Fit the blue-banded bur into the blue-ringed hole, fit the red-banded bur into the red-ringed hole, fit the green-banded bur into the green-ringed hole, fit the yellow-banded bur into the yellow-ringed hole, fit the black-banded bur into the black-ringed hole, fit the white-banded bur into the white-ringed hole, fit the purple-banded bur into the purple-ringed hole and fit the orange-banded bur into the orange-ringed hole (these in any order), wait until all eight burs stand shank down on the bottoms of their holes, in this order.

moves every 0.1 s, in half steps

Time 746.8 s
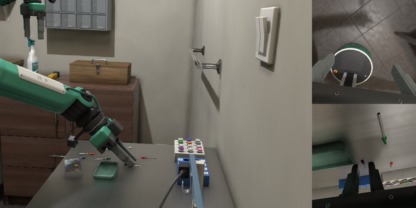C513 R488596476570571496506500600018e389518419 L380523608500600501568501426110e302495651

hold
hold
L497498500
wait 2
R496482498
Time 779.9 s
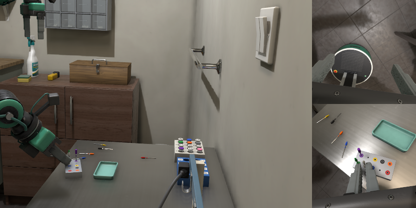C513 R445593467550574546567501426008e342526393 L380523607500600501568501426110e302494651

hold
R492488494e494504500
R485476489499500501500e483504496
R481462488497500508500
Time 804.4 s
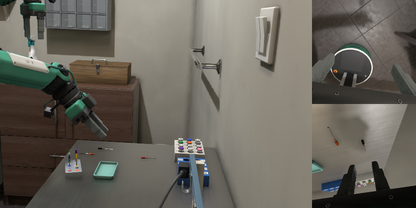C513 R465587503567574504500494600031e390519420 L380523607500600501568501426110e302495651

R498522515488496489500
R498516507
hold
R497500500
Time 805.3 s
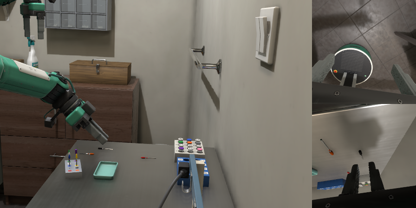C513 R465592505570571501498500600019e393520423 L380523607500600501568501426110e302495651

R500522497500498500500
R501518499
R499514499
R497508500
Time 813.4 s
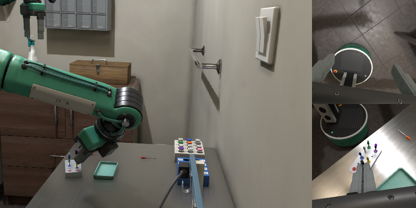C513 R454588460443573538556500583001e396521427 L380523607500600501568501426110e302494651

R497500500
R497500500
R497502500
hold
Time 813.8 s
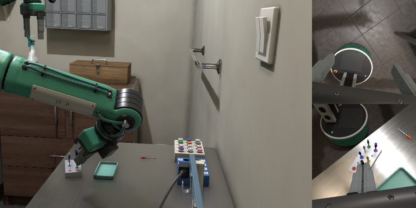C513 R454589460443573538556500583001e396521427 L380523607500600501568501426110e302494651

R497500500
hold
hold
hold
R497500500
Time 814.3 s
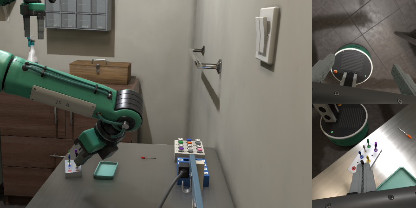C513 R454590460443573538556500583001e396521428 L380523607500600501568501426110e302494651

R497504500
R497506500
R497506503
R497504503
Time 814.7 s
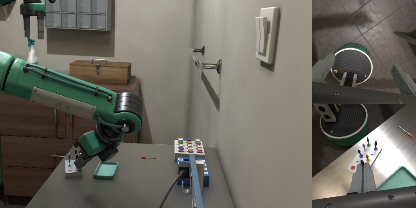C513 R454591460443573538556500583001e397522428 L380523607500600501568501426110e302494651

R496502501
R497500500
R497498500500500500514
R497498500500500500508
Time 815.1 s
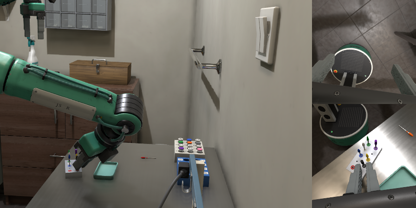C513 R454592460443573538556500583015e397522428 L380523607500600501568501426110e302494651

hold
hold
R497494500
R504486496
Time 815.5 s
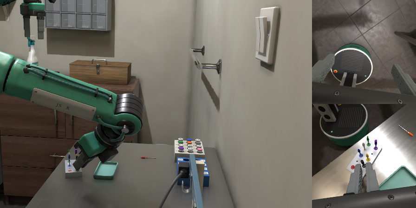C513 R454592460443573538556500583008e397522428 L380523607500600501568501426110e302494651

R512476492
R524464494501498492500
R535458501503496479500
R547458514504492456500
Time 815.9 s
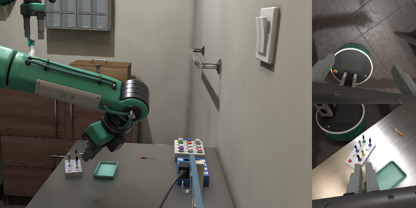C513 R460585459450578538554493584008e397521429 L380523607500600501568501426110e302494651

R556464527504488438500
R561470539500484428500
R565480546497484428506
R565490552493482429500
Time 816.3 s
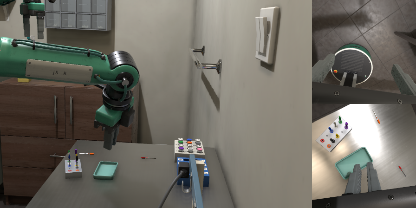C513 R474580467490594533535472589014e392518422 L380523607500600501568501426110e302494651

R565496555489482430506
R563502559484482431500
R559506557480482432504
R553512557476482433500
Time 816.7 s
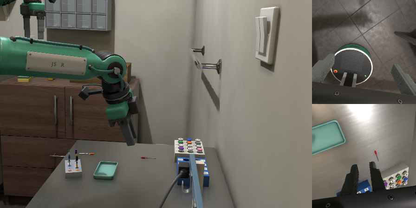C513 R488581479532592522508474596022e390517420 L380523607500600501568501426110e302495651

R548516554474482435503
R538520546472486442500
R528524537473488449504
R518526529480492462500
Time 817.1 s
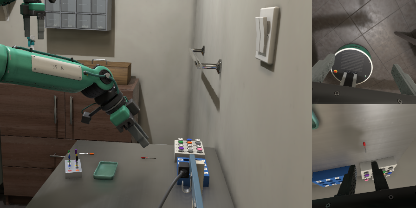C513 R496586487564576510491494599029e392519423 L380523607500600501568501426110e302494651

R511526522485496474500
R506522513491498487500
R501518507
hold
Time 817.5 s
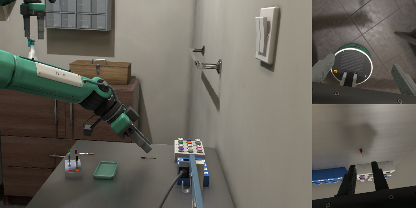C513 R498590490570571507489500599029e395521426 L380523607500600501568501426110e302494651

R497502500
hold
hold
hold
R499506499500500500489
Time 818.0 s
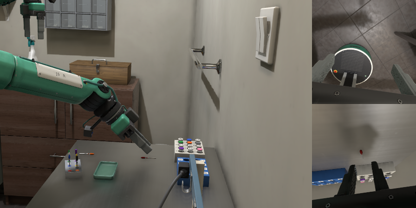C513 R498591490570571507490500599029e395521426 L380523607500600501568501426110e302494651

R500516500500502500500e509502510
R500520500e512500513
R500516500
R499512499
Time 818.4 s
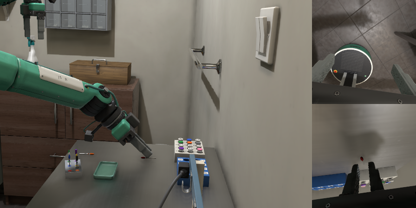C513 R498595490570571507490500600018e396521427 L380523607500600501568501426110e302495651

R499508499
R497502500
hold
hold
hold
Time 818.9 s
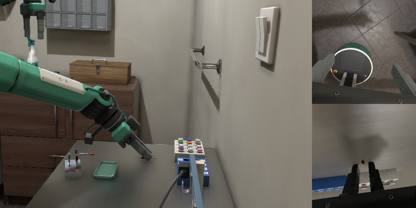C513 R498597490570571506490500600018e396521428 L380523607500600501568501426110e302494651

R497498500500502500482
hold
hold
hold
hold
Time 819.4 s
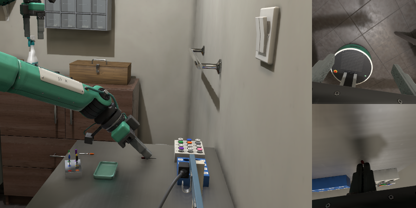C513 R498596489570571506491500600001e397521428 L380523607500600501568501426110e302495651

hold
R496484498
R491470492505500503500
R480454478519506515500
R468450464532512530500
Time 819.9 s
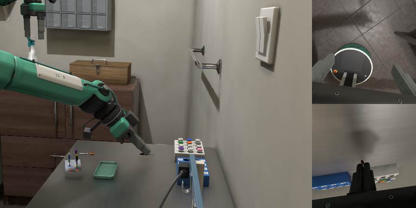C513 R496592488567574509493495600001e394520424 L380524608500600501568501426110e302495651

R459452456540516542500
R453464453542518548500
R448472447541520552500
R442476444538522558500
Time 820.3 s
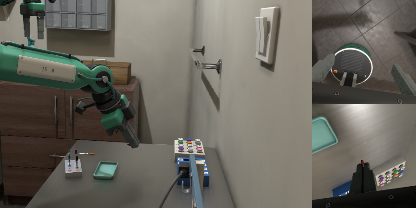C513 R489585479547585523509469595001e386517416 L380523607500600501568501426110e302495651

R435480442535524560500
R431484441530524561500
R428490440526524562500
R428494443523524565500
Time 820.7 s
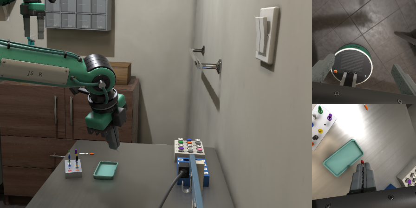C513 R475582467514591540541458581001e382515412 L380523607500600501568501426110e302495651

R429500448517524568500
R432504451511524570500
R436508461506522567500
R442512468502518562500
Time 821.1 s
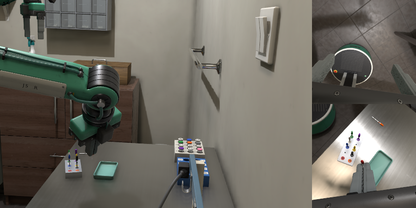C513 R460582456477582552573479565001e383516414 L380523607500600501568501426110e302495651

R449516479501512550500
R457518485499508535500
R469516495500504518500
R482512500
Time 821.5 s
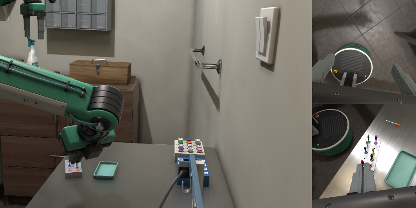C513 R452586453459573555580500560001e386517416 L380523607500600501568501426110e302495651

R489506502
hold
hold
hold
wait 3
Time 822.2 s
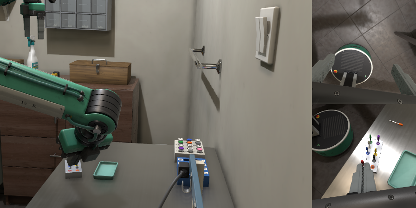C513 R451587453459573555580500560001e385517415 L380523607500600501568501426110e302495651

hold
hold
R494500505
R491504508
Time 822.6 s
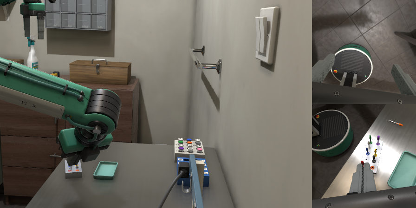C513 R450587454459573555580500560001e385517415 L380523607500600501568501426110e302495651

R491504508
hold
R496500501
R497502500
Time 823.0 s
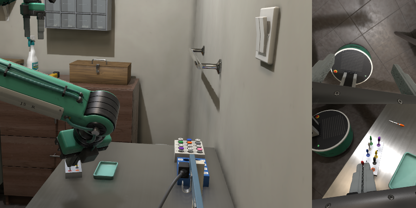C513 R450588455459573555580500560001e385517415 L380523607500600501568501426110e302495651

hold
R499500501
R497502500
hold
R497504500499500501500
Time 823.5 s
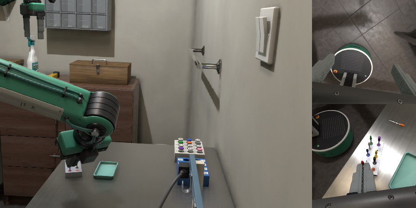C513 R450588455459573555580500560001e385517415 L380523607500600501568501426110e302495651

R497506500
hold
R497506500
R497506500499500499500
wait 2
R497500500
